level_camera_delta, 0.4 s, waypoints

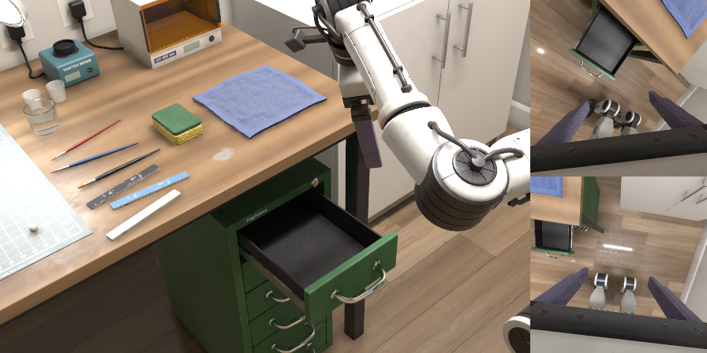R 405 460 1142, 0 100 0, 79 0 61, 128. L 134 600 866, 21 96 21, 12 -23 97, 128. Camera 1478, -4 62 78, 100 7 0

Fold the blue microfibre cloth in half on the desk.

R500500500500500500500 L492486558483491522500
